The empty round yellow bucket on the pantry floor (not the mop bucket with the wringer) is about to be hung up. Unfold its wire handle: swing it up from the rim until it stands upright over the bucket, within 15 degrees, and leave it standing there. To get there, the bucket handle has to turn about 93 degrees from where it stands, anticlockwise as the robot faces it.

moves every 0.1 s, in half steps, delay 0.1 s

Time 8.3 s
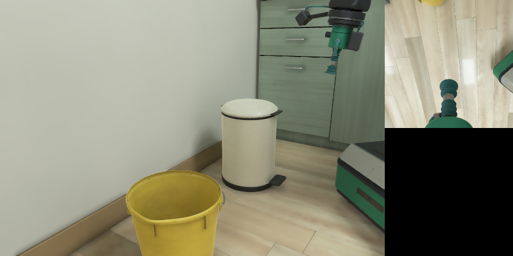C519 R575525421484599502551507586040e603477434

hold
R494502506499500502500
R485506515499500506500
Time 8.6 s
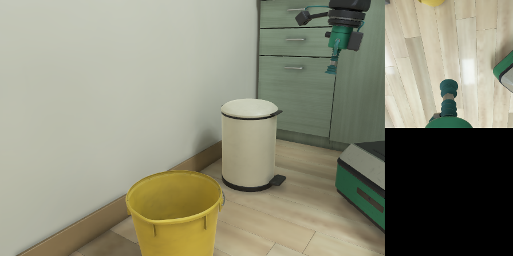C519 R574525421484599502551507586040e603477434

R467512530498500512500
R449520547494498519500
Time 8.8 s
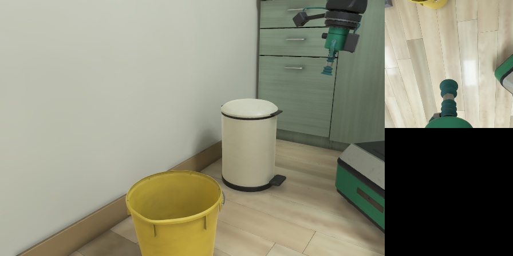C519 R572526424481598501551509585040e603477435

R438530559493498526500
R433538564492498527500
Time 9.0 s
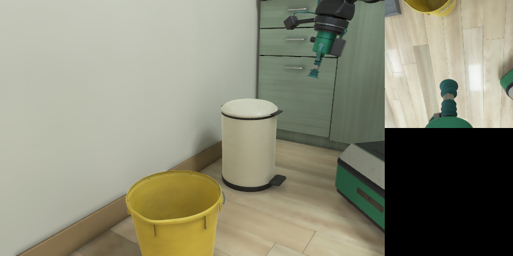C519 R566529429473596498549515586040e601480440

R429542566492498527500
R432544565492498527500
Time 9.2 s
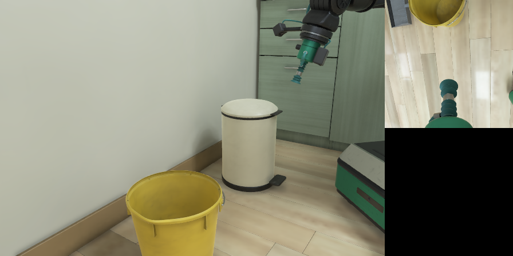C519 R558533436464593495547523585040e599484447

R432548565494498527500
R434550562494500524500
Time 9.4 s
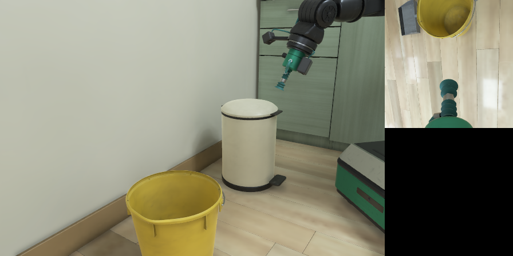C519 R553537442457590493544529585040e597490455

R434552562494500524500
R437554561494498524500
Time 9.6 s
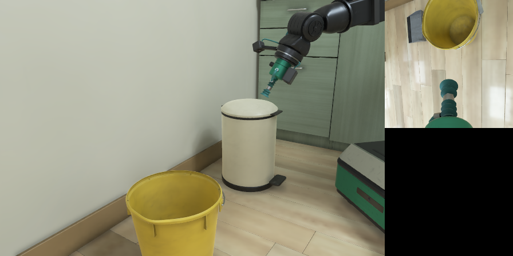C519 R544544450447584490541536584040e593496461

R437558561495498518500
R437560561497500510500
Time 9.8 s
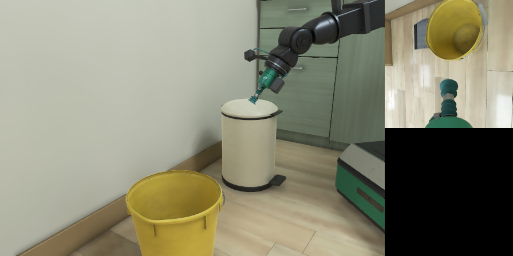C519 R537550457440579487537541584040e590503467

R439562558499500506500
R440564556
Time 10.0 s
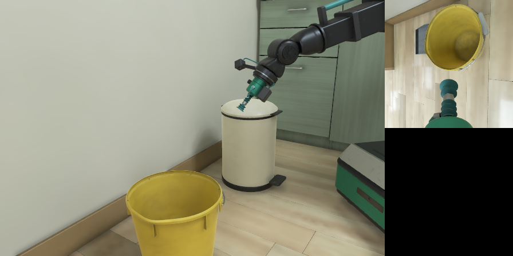C519 R530557463438577487535543583040e585510473

R440566556
R440566556
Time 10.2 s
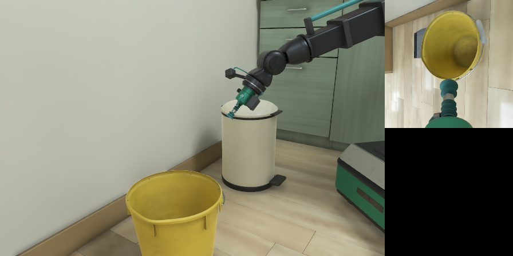C519 R523564470437577486535543583040e579517478

R443568553
R446570552
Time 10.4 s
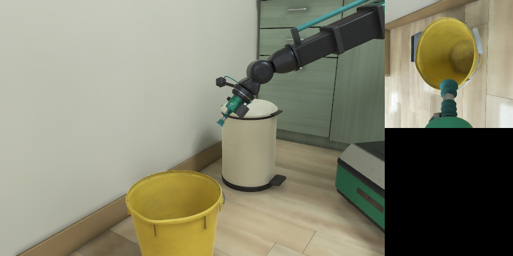C519 R517571476437577486535543583040e572523483

R447574551
R447578551
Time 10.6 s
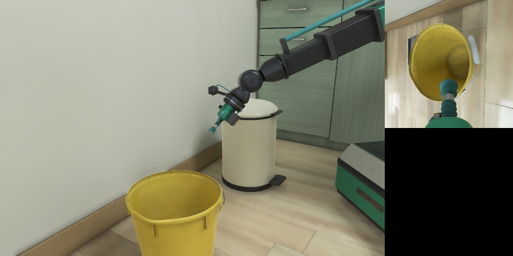C519 R511579481437577486535543583040e566530488

R452578546
R455580544
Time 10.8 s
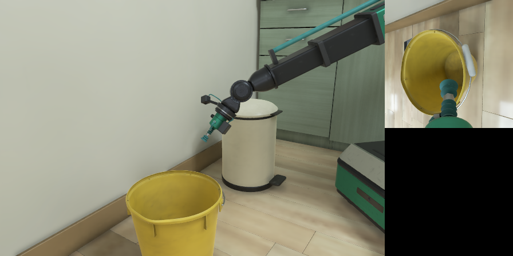C519 R505588487437577486535543583040e560538493

R462578536
R471568527
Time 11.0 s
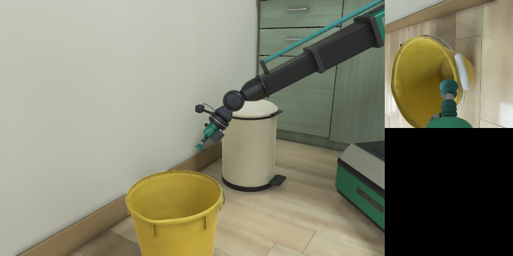C519 R500597491437577486535543583040e554546497

R481552517
R488536509
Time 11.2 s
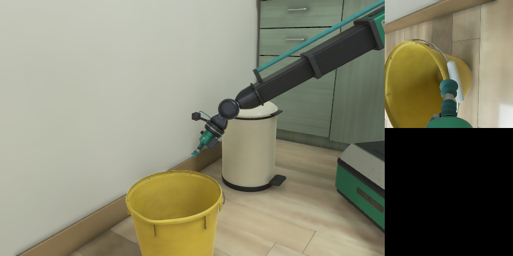C519 R498604494437577486535543583040e551553500

R494518506
R498506504
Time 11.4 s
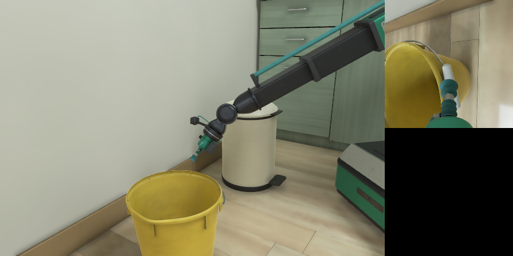C519 R497607495437577486535543583040e549557501

hold
hold
R500512500
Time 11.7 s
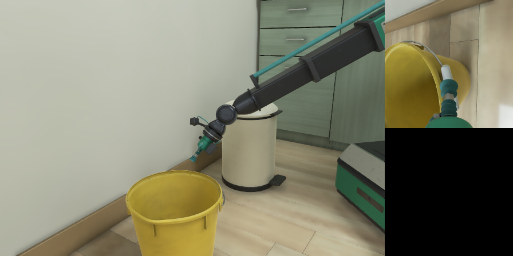C519 R496607495437577487535543583040e549558501

R500528500
R500548500
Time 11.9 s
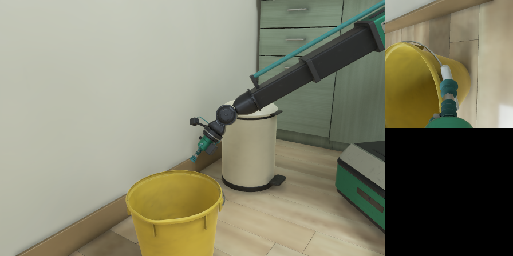C519 R496608495437577487535543583040e549559501

R500562500
R499566497
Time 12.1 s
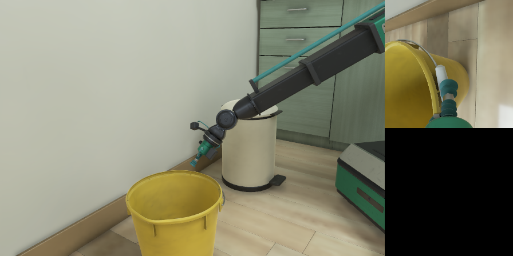C519 R497613495437577487535543583040e549564501

R498564492501500498500
R494548485
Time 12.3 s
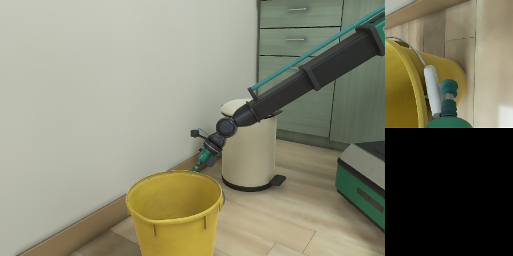C519 R496618495437577487535543583040e548570501

R492530482
R491508479
